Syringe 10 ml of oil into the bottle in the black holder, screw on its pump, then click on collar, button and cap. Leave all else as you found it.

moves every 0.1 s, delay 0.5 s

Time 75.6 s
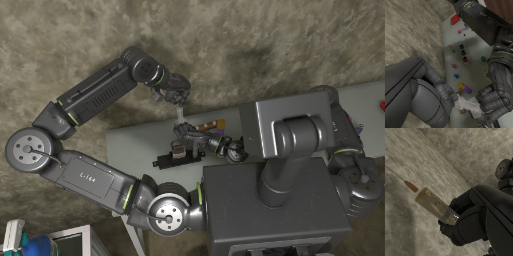C551 R489683404450488586415490449000t513537601i520542603m505540600r491536547l482535543e597665405 L491658400501600500414501449000t517463567i515461604m505463563r492466556l482467550e418632340

R493506520500495501500e499508499 L493507519
R496505514 L496506514500497501500
R498503507500498500500 L499505507
R500502502
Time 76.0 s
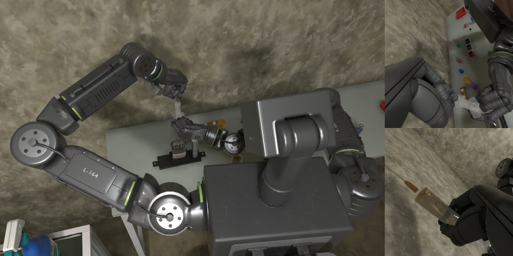C551 R486685412445487582418488444000t513537601i520542603m505540600r491536547l482535543e599667405 L488660409500600499417500444000t517463567i515461604m505463563r492466556l482467550e419632343

L501501499501499500500
R501500498
hold
hold
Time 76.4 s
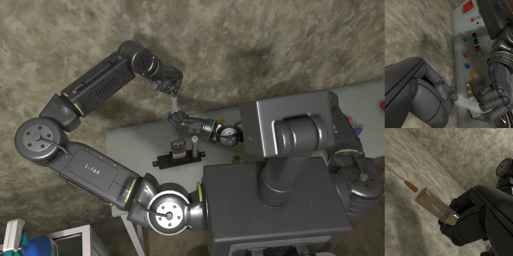C551 R483687419441486579422487439000t513537601i520542603m505540600r491536547l482535543e599670404 L485663415500600500420500440000t517463567i515461604m505463563r492466556l482467550e419632346

hold
hold
hold
L502499499
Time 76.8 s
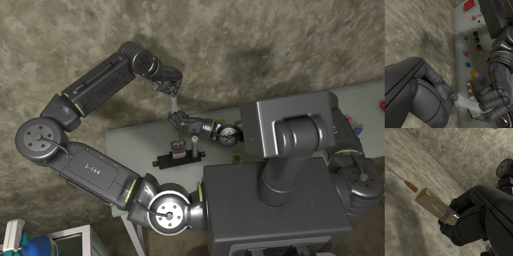C551 R483687419440486579422487439000t513537601i520542603m505540600r491536547l482535543e598671404 L485663416500600500421500439000t517463567i515461604m505463563r492466556l482467550e419632346

hold
hold
R502499499 L502499499
R503499500 L503499500
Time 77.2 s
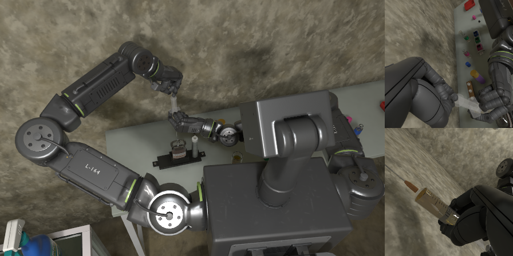C551 R483687419440486579422487439000t513537601i520542603m505540600r491536547l482535543e598671404 L485663416500600500421500439000t517463567i515461604m505463563r492466556l482467550e419633346

R503500501 L503499501
R503500501 L503500501
R503501501 L502501501
R502502500 L501503500
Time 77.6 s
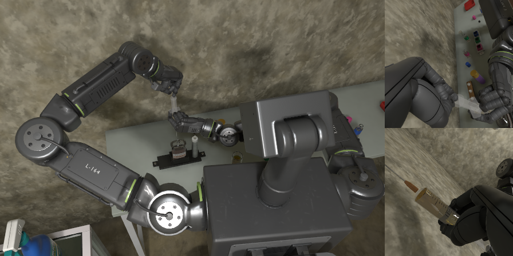C551 R483687419440486579422487439000t513537601i520542603m505540600r491536547l482535543e598671404 L485663416500600500421500439000t517463567i515461604m505463563r492466556l482467550e420632346

R502504499 L501505499
R501506499 L501506499
R501506499 L501506499
R501506499 L502506499
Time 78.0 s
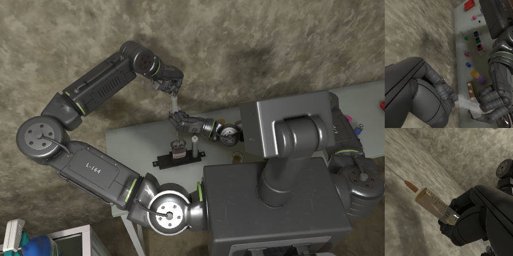C551 R484688420440486579422487439000t513537601i520542603m505540600r491536547l482535543e599671404 L486663417500600500421500439000t517463567i515461604m505463563r492466556l482467550e420632347

R502506499 L502506499e500499501
R502507499 L502507498e500499500
R501507499 L501506498
R501507498 L501507498
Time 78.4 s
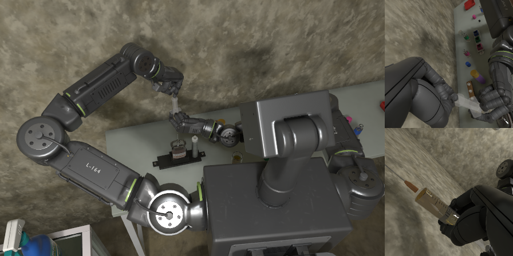C551 R484689420440486579422487439000t513537601i520542603m505540600r491536547l482535543e599672404 L486665417500600500421500439000t517463567i515461604m505463563r492466556l482467550e420633347

R501505498 L501505499
hold
hold
hold
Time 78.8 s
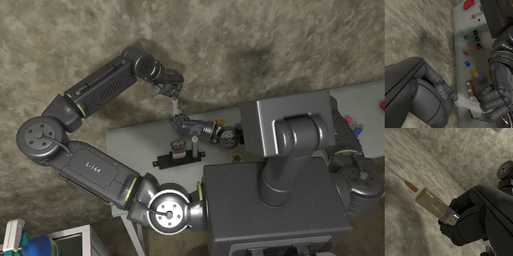C551 R484692420440486579422487439000t513537601i520542603m505540600r491536547l482535543e599674404 L486668417500600500421500439000t517463567i515461604m505463563r492466556l482467550e420633347

hold
L501501499
L501503499
L502504499
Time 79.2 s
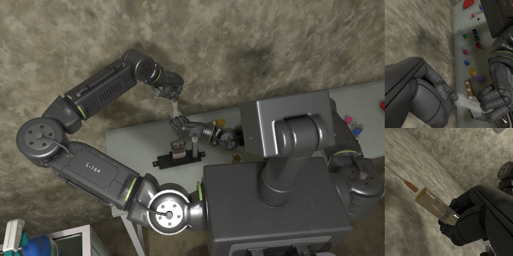C551 R484694420440486579422487439000t513537601i520542603m505540600r491536547l482535543e599675403 L486670417500600500421500439000t517463567i515461604m505463563r492466556l482467550e419634347

L502504499
L502504498
L501504498
L501504498
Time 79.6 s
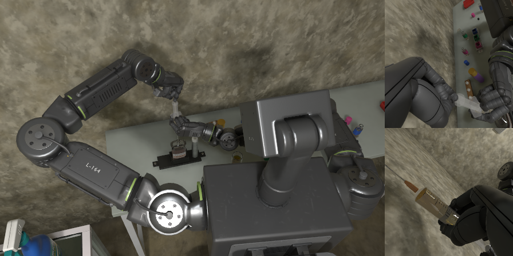C551 R484694420440486579422487439000t513537601i520542603m505540600r491536547l482535543e599675403 L486670417500600500421500439000t517463567i515461604m505463563r492466556l482467550e419634347

L501504499
L501505499i500498501
L501506499
L501506498
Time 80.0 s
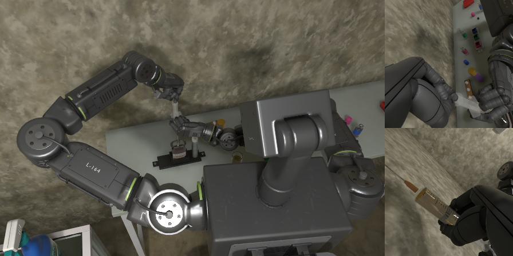C551 R484694420440486579422487439000t513537601i520542603m505540600r491536547l482535543e599675403 L486671417500600500421501439000t517463567i515461604m505463563r492466556l482467550e419634347

L501506498i499497501
L501506498i499496501
R501496500
L501506498i499495501
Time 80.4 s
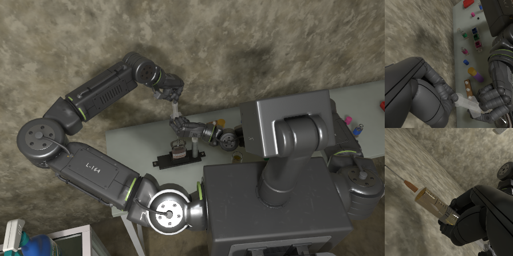C551 R484694420440486579422487439000t513537601i520542603m505540600r491536547l482535543e599676403 L486672417501600501421501439000t517463567i515462604m505463563r492466556l482467550e419634347

L500506499i499496502
L500507498i499495502
hold
L501507498i499494502
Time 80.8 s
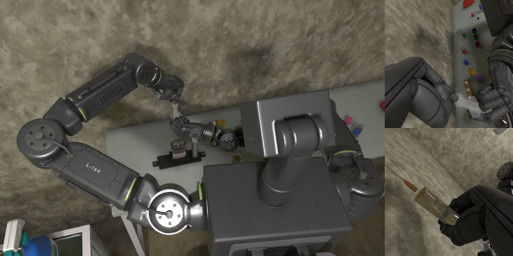C551 R484694420440485579422487439000t513537601i520542603m505540600r491536547l482535543e599676403 L486672417501600501421501439000t517463567i515462604m505463563r492466556l482467550e419635347

Li499494502
L501507499i499494502
Li499493502
R501497499499500500500 L500507499
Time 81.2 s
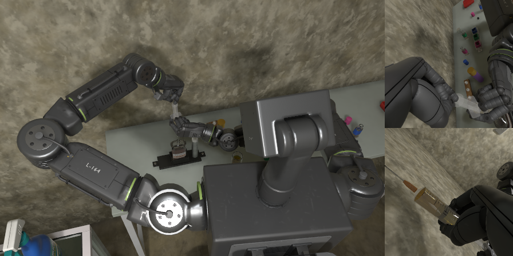C551 R484694420440485579422487439000t514537601i520542603m505540600r491536547l482535543e599676403 L486673417501600501421501439000t517463567i515462604m505463563r492466556l482467550e419635347

L500507498
hold
L501507498
hold
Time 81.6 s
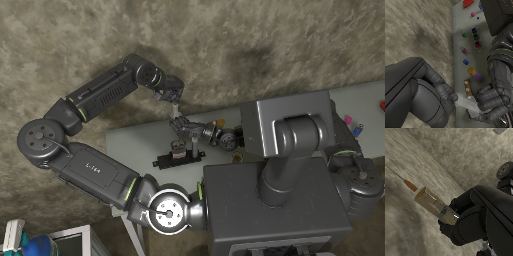C551 R484694420440485579422487439000t514537601i520542603m505540600r491536547l482535543e599676403 L486673417501600501421501439000t517463567i515461604m505463563r492466556l482467550e419635347

L501507499
Li499493502
L500507498
L500507498i498493502
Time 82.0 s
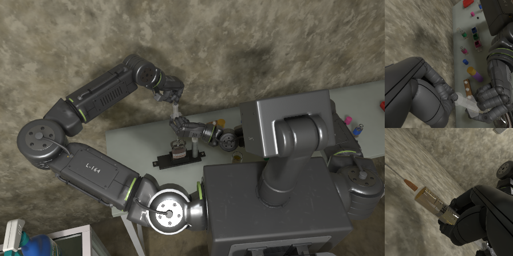C551 R484694420441485579422487439000t514537601i520542603m505540600r491536547l482535543e599676403 L486674417501600501421501439000t517463567i515460605m505463563r492466556l482467550e419635347

hold
L501507499
L501507499
L501507499
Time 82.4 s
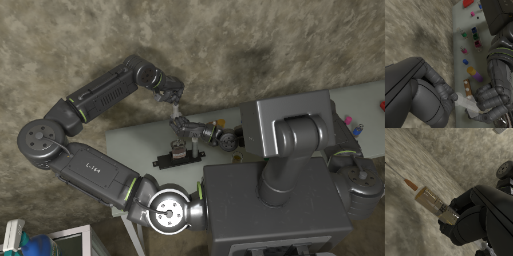C551 R484694420441485579422487439000t514537601i520542603m505540600r491536547l482535543e599676403 L486674417501600501421501439000t517463567i515460605m505463563r492466556l482467550e419635347

L500507498
L500507498
hold
hold
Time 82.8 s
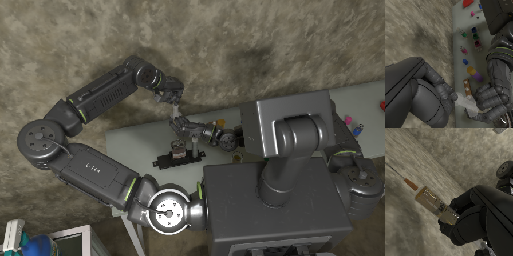C551 R484694420441485579422487439000t514537601i520542603m505540600r491536547l482535543e599676403 L486675417501600501421501439000t517463567i514460605m505463563r492466556l482467550e419636347

Li499494501
hold
Li499494502
Li498490503
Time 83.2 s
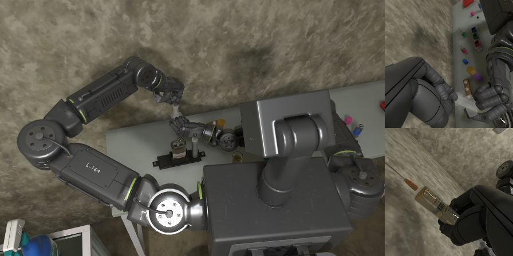C551 R484694420440485579422487439000t514537601i520542603m505540600r491536547l482535543e599676403 L486675417501600501421501439000t517463567i514459605m505463563r492466556l482467550e419636347

Li499495502
Rt501528484m499490493
L501506499i499495501
Li499496501
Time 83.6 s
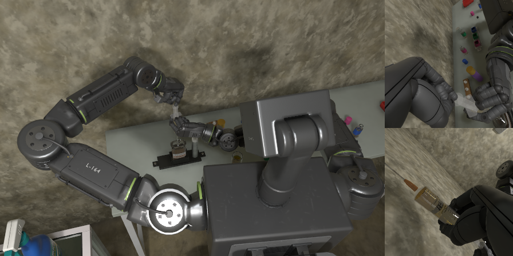C551 R484694420441485579422487439000t514537601i520542603m505540600r491536547l482535543e599676403 L486675417501600501421501439000t517463567i514459604m505463563r492466556l482467550e419636347

L500507498i499497501
hold
L500506498i499496501
L500506498
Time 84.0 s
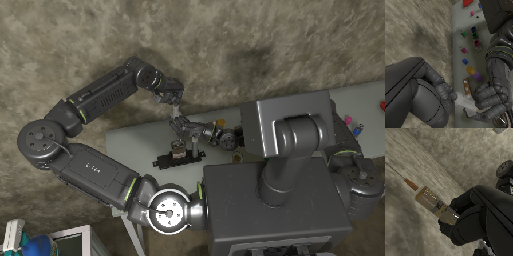C551 R484694420440485579422486439000t514537601i520542603m505540600r491536547l482535543e599676403 L486675417501600501421501439000t517463567i514459605m505463563r492466556l482467550e419636347

hold
L500506499i499494502
L501506499
L501507499
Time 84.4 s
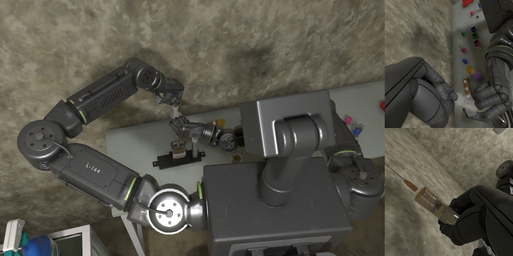C551 R484694420440485579422487439000t514537602i520542603m505540600r491536547l482535543e599676403 L486676417501600501421501439000t517463567i514460605m505463563r492466556l482467550e418636347

hold
L500507498
hold
L500507498
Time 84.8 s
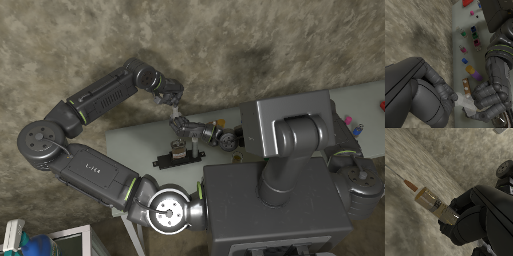C551 R484694420441485579422487439000t513537602i520542603m505540600r491536547l482535543e598676403 L486676417501600501421501439000t517463567i515460604m505463563r492466556l482467550e418636347

hold
L501507499
L501507499
hold
